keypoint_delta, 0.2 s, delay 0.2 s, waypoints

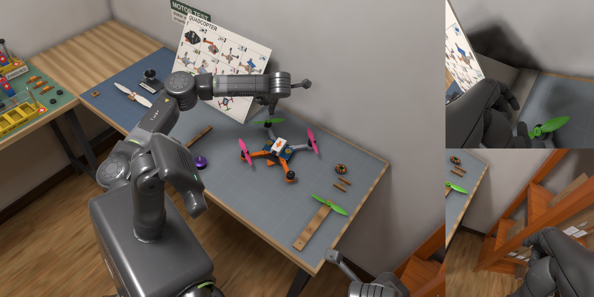R 322 768 223, 0 100 0, 85 0 52, 68, tips 15 -11 123, 15 101 125, 6 43 74, -10 40 66, -22 39 60. L 165 842 918, 0 100 0, 21 0 -98, 10, tips 17 -29 107, 18 -65 108, 6 -43 74, -10 -40 66, -22 -39 59. Base. Camera 935, 0 76 65, 100 0 0

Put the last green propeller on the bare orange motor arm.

R500510520508500505492500495t500508501i499497500m500500500r500500500l499499500 L501500500499500496497500504t500500500i500500500m500500500r500500500l500500500 B500500500
